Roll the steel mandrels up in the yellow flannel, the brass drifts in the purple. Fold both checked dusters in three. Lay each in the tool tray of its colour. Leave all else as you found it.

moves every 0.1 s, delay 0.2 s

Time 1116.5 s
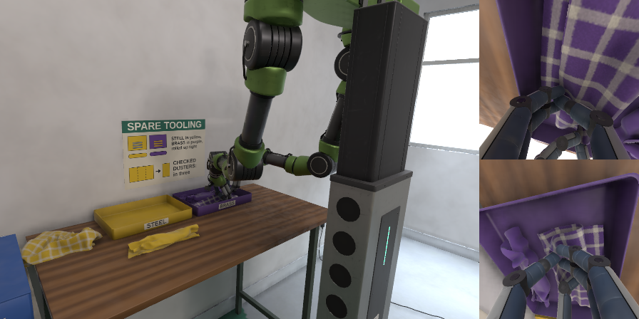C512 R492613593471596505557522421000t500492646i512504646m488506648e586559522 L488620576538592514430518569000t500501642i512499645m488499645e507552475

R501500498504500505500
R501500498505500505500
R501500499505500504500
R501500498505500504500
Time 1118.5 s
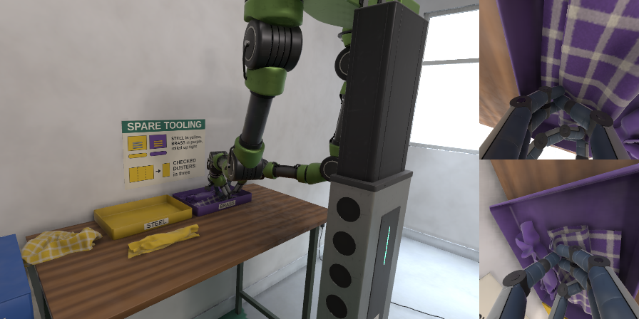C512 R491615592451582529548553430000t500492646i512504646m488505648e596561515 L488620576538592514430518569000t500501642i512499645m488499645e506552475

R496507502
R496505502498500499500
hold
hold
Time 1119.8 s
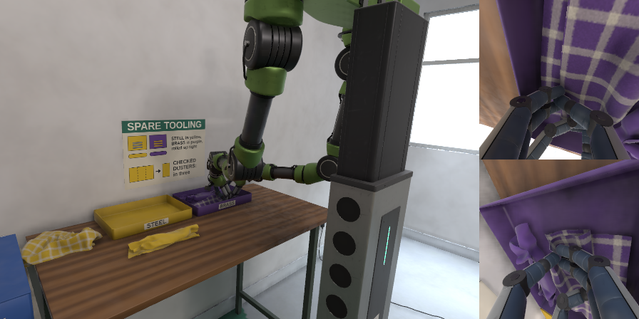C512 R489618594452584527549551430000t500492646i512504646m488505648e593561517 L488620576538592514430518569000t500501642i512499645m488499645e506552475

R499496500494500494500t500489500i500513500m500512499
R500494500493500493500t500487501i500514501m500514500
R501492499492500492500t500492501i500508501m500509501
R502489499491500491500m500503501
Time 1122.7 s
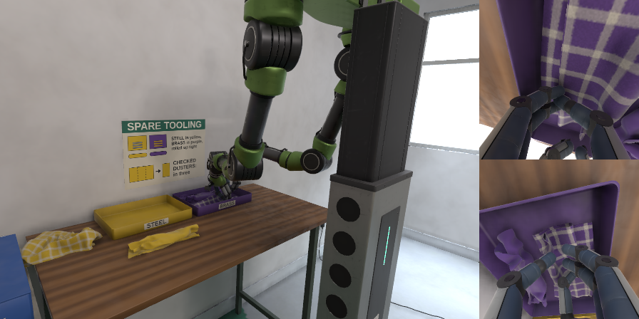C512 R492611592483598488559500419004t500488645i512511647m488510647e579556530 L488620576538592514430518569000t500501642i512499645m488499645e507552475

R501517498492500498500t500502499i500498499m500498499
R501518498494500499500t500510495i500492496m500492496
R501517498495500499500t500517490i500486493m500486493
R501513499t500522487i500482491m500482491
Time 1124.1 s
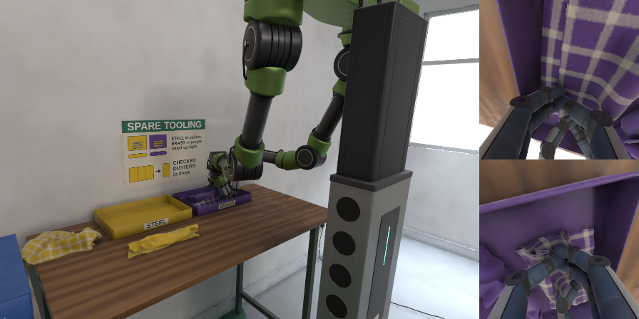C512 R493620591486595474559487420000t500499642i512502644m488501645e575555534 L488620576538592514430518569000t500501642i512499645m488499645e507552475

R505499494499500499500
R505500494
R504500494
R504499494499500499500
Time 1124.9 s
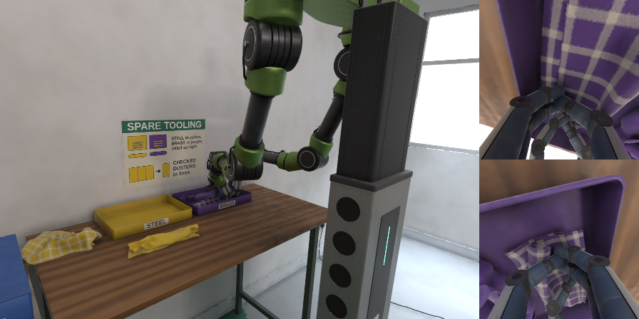C512 R495620587488595472558485420000t500499642i512502644m488501645e577556532 L488620576538592514430518569000t500501642i512499645m488499645e507552475

R503499496 Lt500499499i500502499m500501499
Lt500489494i500509495m500509495
R501499498 Lt500481488i500516491m500516491
Lt500481489i500516491m500516491
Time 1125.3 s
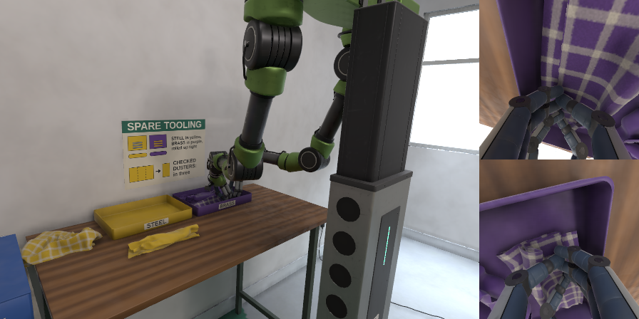C512 R496620586488595472558483420000t500499642i512502644m488501645e578556531 L488620576538592514430518569000t500503642i512498645m488498645e507552475

Lt500483490m500515492
Li500515492m500515492
Lm500514492
Lt500490494i500510495m500510495
Lt500495498i500505498m500505498
R500496500 L500494499501500501500t500501501i500501500m500500501
R500491500501500501500 L501485499502500502500t500504502i500498501m500498501
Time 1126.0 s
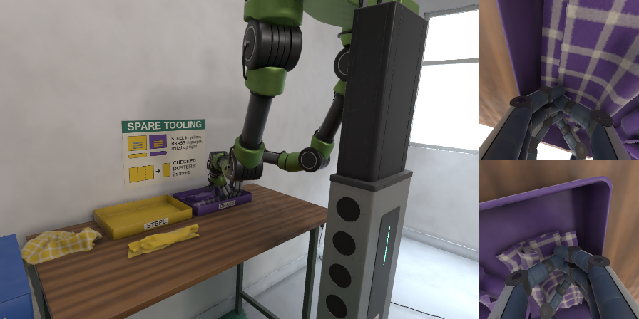C512 R496620586488595471558483420000t500499642i512502644m488501645e578556531 L488620576538592514430518569000t500501642i512499645m488499645e507552475

R501485500502500502500 L498474496502501504500t500495497i500505497m500505497
R502479499503500502500 L493463490501501507500t500486492i500513493m500513493
R504475501503500502500 L485459482500501510500t500481489i500516491m500516491
R506473504504500501500 L476460474499501511500t500485492i500513493m500513493
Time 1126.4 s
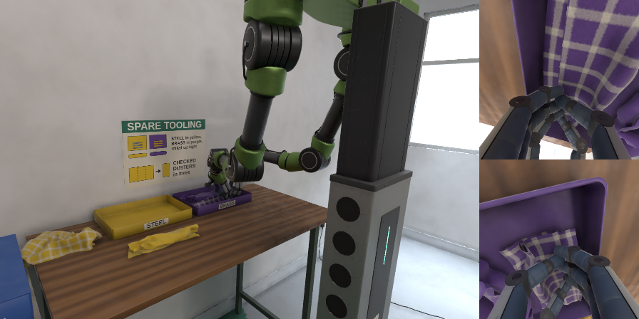C512 R496617586487595473558485420000t500499642i512502644m488501645e579556530 L487614575534593516429514569000t500501642i512499645m488499645e508554472

R510474508505500500500 L469468468498501511500t500492496i500508496m500508496
R512475512506500500500 L466476465498501510500t500499499i500503499m500503499
R515477514507500500500 L464483463497500509500t500505502i500498501m500497501
R516478515507501500500t500515491i500487494m500486493 L462487462498500508500t500505502i500497501m500497501
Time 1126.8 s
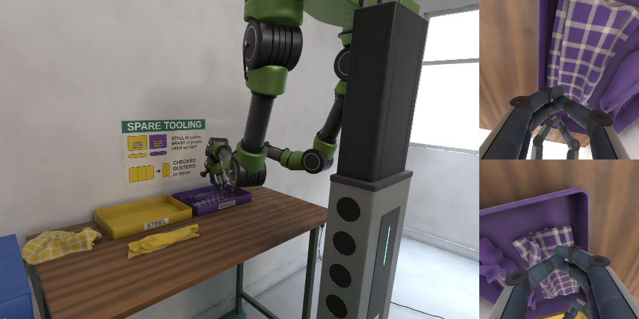C512 R499609588486597478558490419000t500499642i512502644m488501645e581557529 L478603567523596515429506570000t500501642i512499645m488499645e508556466

R516480514506501499500t500509495i500492497m500492496 L462490462498500507500
R515483513505502499500t500503499i500497499m500497499 L464493464498500505500
R512486511504502499500t500497502i500502501m500502501 L470495469498500504500
R510490509504502500500t500497501i500503501 L476497475
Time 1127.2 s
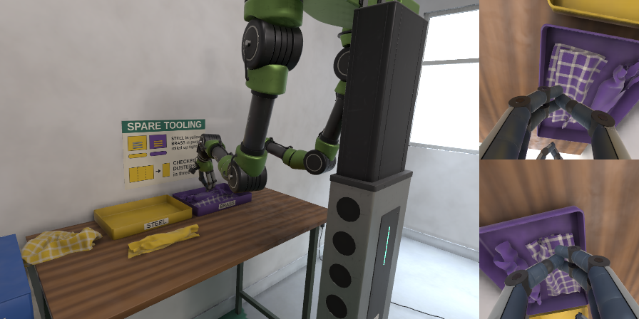C512 R504602593487598485558495418000t500498643i512503645m488502645e583558528 L465599555515598513428502570000t500503642i512497646m488497646e508558459

R507493506m500501500 L485499483t500504501
Ri500501500 L492499490
Rt500499500
Li500498501m500498501
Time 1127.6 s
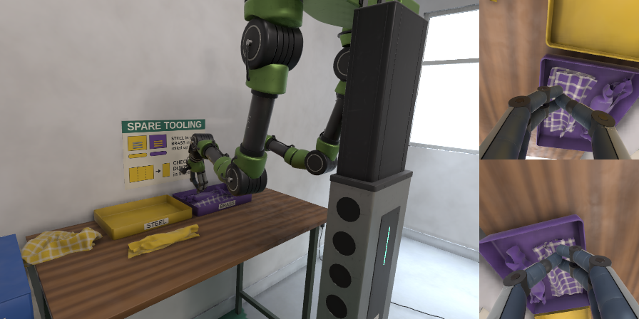C512 R506600596486598488556498417000t500495644i512505646m488504646e584558528 L459599549514598512428501570000t500504642i512497646m488497646e507558457

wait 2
Ri500499500
R500500498 Lt500492496i500507496m500507496
R499502497500500499500 Lt500483491i500514492m500514492
R497505495 Lt500480488i500517490m500517490
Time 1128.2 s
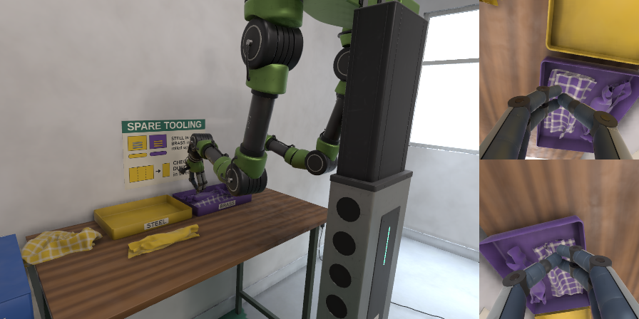C512 R506600596486598488556498417000t500495643i512505646m488504646e584558528 L458599549513598512428501570000t500505643i512496646m488496646e507558457

R495510493501500499500 Lt500487493i500511494m500511494
R493513491502500499500i500499500 Lt500495498i500506498m500505498
R493516490m500499500 Lt500502501i500500501m500500501
R493517490501500499500 Lt500505503i500497502m500497502
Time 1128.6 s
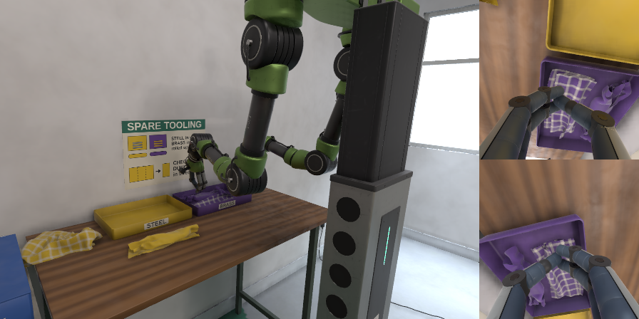C512 R505602594488599489556498417000t500495643i512504646m488504646e584558527 L458599549513598512428501570000t500501641i512498645m488498645e507558457

R493518490501500499500t500501500 Li500498501m500498501
R493518491 Lt500503501
R494518492
R494518493
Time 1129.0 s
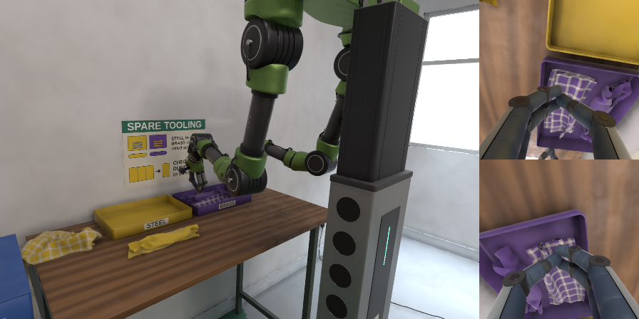C512 R503608592489599490556498417000t500495644i512504646m488503646e584558526 L458599549513598512428501570000t500505643i512496646m488496646e507558457

R494520495
R493520497
R492517500t500501500 Lt500492497i500507497m500507497
R491512503 Lt500483491i500514493m500514493
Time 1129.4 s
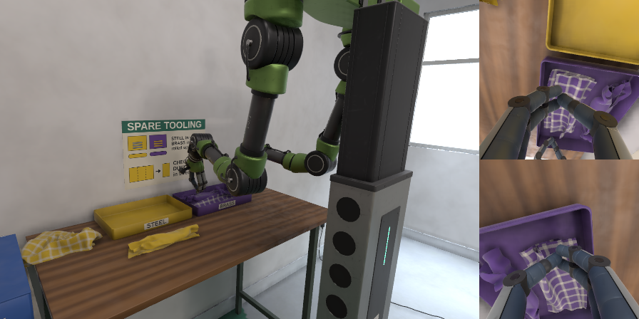C512 R500614590489599490556498417000t500495644i512504646m488503646e583558526 L458599549513598512428501570000t500506643i512496647m488495647e507558457

R489507507 Lt500482490i500515492m500515492
R486503511 Lt500490494i500509495m500509495
R484502514t500504498i500496498m500496498 Lt500498499i500503498m500503498
R484501515t500513493i500490494m500489494 Lt500504502i500498501m500498501
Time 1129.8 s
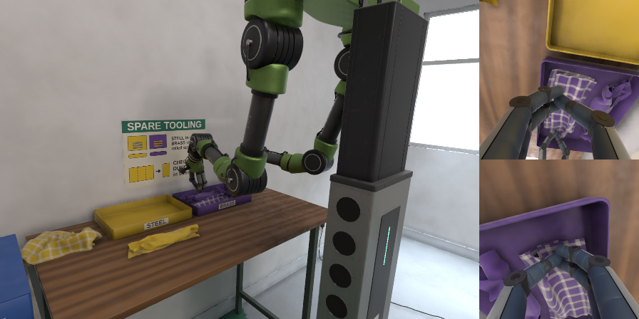C512 R497618592489599490556498417000t500495644i512504646m488503646e580557528 L458599549513598512428501570000t500501641i512498645m488498645e507558457

R484501515t500521488i500483491m500483491 Lt500505502i500498501m500498501
R485500515i500484491m500483491
R487500513 Lt500502501
R489500511i500485492
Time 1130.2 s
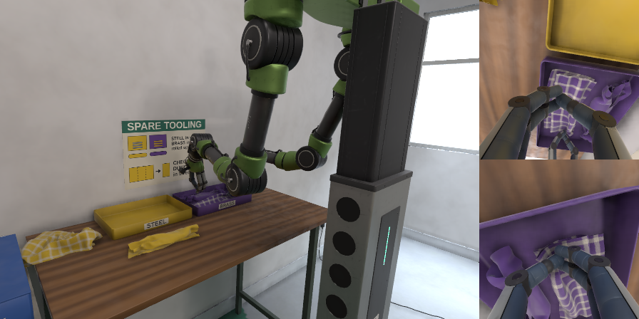C512 R492619597489599490556498417000t500500642i512502645m488501645e574554533 L458599549513598512428501570000t500505643i512496646m488496646e507558457

R491500508
R493500506
hold
Li500501500m500501500
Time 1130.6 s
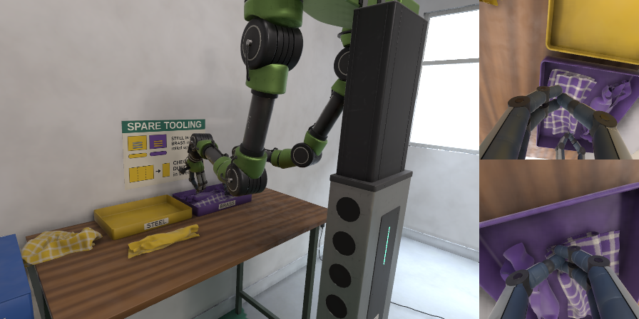C512 R488619601489599490556498417000t500500642i512502645m488501645e570552536 L458599549513598512428501570000t500506643i512496646m488496646e508558457

Lt500500501
hold
Lt500499500
hold
Li500501499m500501499
Lt500499500i500502499
Lm500502499
R502499499
Lt500499500
hold
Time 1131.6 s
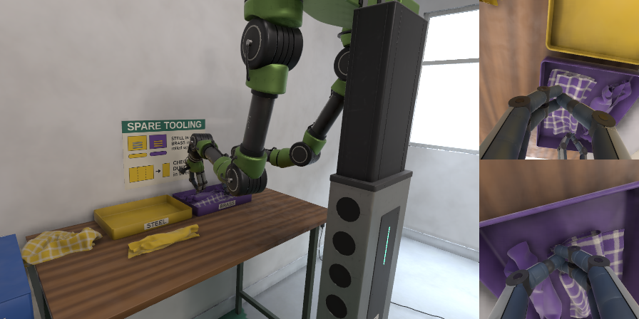C512 R488619601489599490556498417000t500500642i512502645m488501645e570552537 L458599549513598512428501570000t500505644i512496646m488496646e508558457

R501499500
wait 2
R501494499 Lt500499500i500502499
R501489499
R502481500 Li500503499
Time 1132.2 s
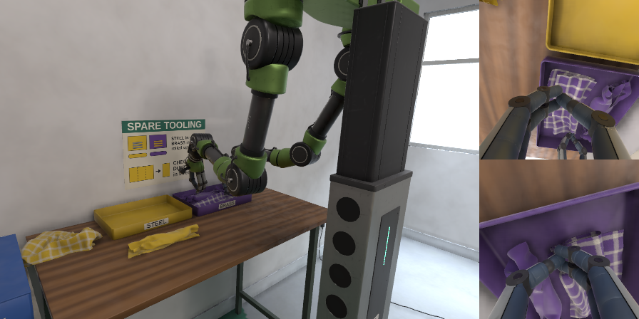C512 R488619601489599490556498417000t500500642i512502645m488501645e570552537 L458599549513598512428501570000t500505644i512496646m488496646e508558457

R503477501 Li500502499
R506474501
R509474500 Li500502499
R513475499
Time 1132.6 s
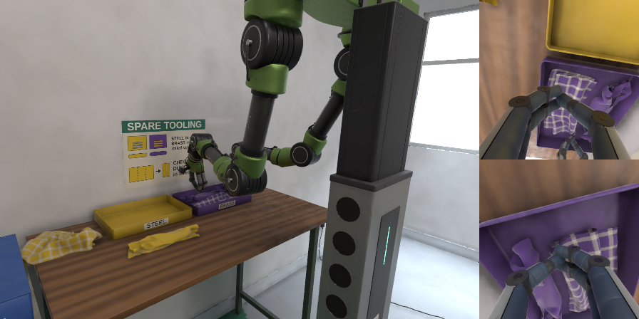C512 R488613601489599490556498417000t500500642i512502645m488501645e571552536 L458599549513598512428501570000t500505644i512496646m488496646e508558457

R517475498
R521477497t500514491i500487493m500486493
R524478495500500499500t500508495i500492496m500491496
R524481495t500502498i500497498m500496498
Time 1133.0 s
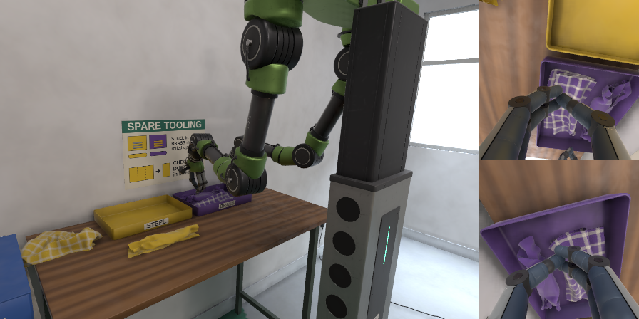C512 R492606601489599491556499417000t500500642i512502645m488501645e574554534 L458599549513598512428501570000t500505644i512496646m488496646e508558457

R524484495t500496501i500502501m500501500
R520488496i500502501m500502500
R516492497t500498501i500502501m500502501
R509495498500500500500t500498501
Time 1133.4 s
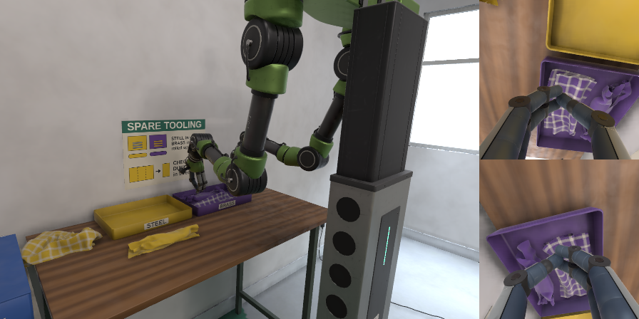C512 R500600600489599491556498417000t500496643i512504645m488503646e579556532 L459599549513598512428501570000t500505644i512496646m488496646e507558457

hold
hold
hold
Rt500499500
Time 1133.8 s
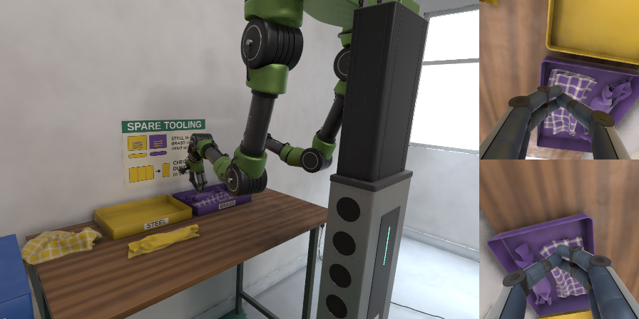C512 R503598599489599491556498417000t500495643i512505646m488504646e580557531 L458599549513598512428501570000t500505644i512496646m488496646e507558457

B500506500
Ri500499500 B500515500
Rt500500501m500499500 B500527500
L497500496 B500538500
B500548500
